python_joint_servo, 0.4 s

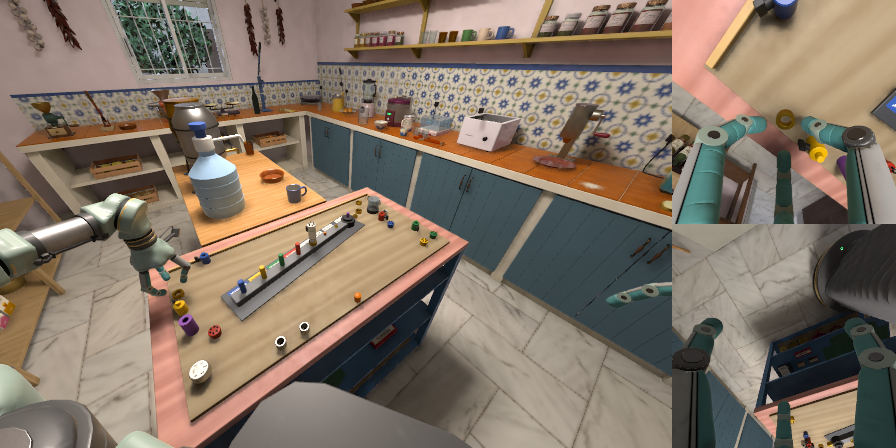R joints 110 69 -87 112 -126 136 84, 396 -380 268, 0 0 -100, 0 100 0, 142, tips 0 -82 147, 71 41 147, -71 41 147. L joints 80 89 -90 87 -119 96 -80, 356 618 71, 0 0 -100, 64 -77 0, 46, tips 0 31 147, 27 -15 146, -27 -15 146. Torso joints 358. Base. Head 19 36. Camera 107 29 588, 76 26 -59, 32 -95 0
right.servo_j([1.921, 1.212, -1.523, 1.961, -2.201, 2.378, 1.468])
right.gripper.move(0.142)
right.move_thumb(0.000, -0.082, 0.147)
right.move_index(0.071, 0.041, 0.147)
right.move_middle(-0.071, 0.041, 0.147)
left.servo_j([1.395, 1.546, -1.565, 1.521, -2.070, 1.673, -1.403])
left.gripper.move(0.046)
left.move_thumb(0.000, 0.031, 0.147)
left.move_index(0.027, -0.015, 0.146)
left.move_middle(-0.027, -0.015, 0.146)
torso.move(0.358)
base.move(0.000, 0.000, 0.000)
head.move(0.325, 0.629)

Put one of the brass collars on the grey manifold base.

left.servo_j([1.352, 1.555, -1.590, 1.557, -2.037, 1.585, -1.340])
left.move_thumb(0.000, 0.031, 0.146)
left.move_index(0.027, -0.016, 0.146)
left.move_middle(-0.027, -0.016, 0.146)
